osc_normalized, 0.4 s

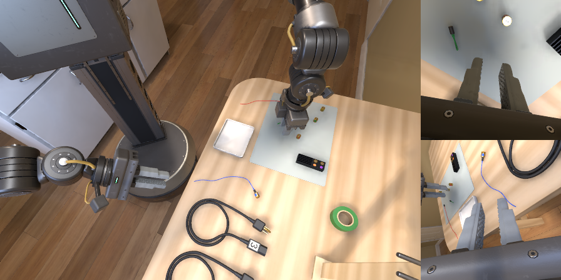R 514 172 132, 20 81 -56, 44 -58 -69, 18. L 432 561 57, -1 0 -100, 96 -26 -1, 23. Camera 734 273 636, -50 8 -86, 28 96 -8

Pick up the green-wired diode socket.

[-0.030, 0.042, 0.019, 0.085, 0.134, 0.052, 0.67, -0.219, 0.207, 0.002, 0.005, -0.012, 0.419, 0.59]
